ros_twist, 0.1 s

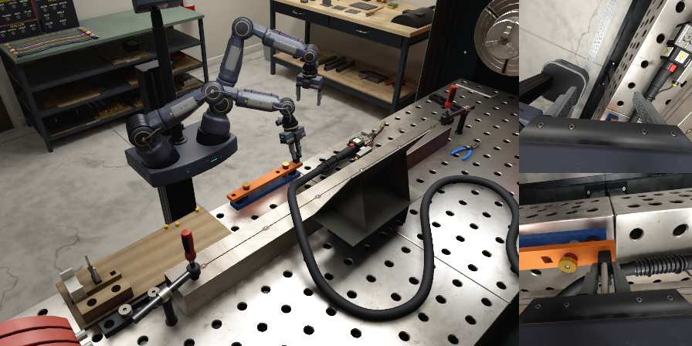R 415 325 954, 31 0 -95, -1 100 0, 21. L 275 530 1100, 0 0 -100, 94 35 0, 92. Base. Camera 1516 -765 1988, -63 50 -59, 64 77 -2

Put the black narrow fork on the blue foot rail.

right_twist: {linear: {x: 0.000, y: 0.000, z: 0.000}, angular: {x: 0.00, y: 0.00, z: 0.00}}
right_gripper: {position: 0.036}
left_twist: {linear: {x: 0.000, y: 0.000, z: 0.000}, angular: {x: 0.00, y: 0.00, z: 0.00}}
left_gripper: {position: 0.092}
cmd_vel: {linear: {x: 0.000, y: 0.000}, angular: {z: 0.00}}
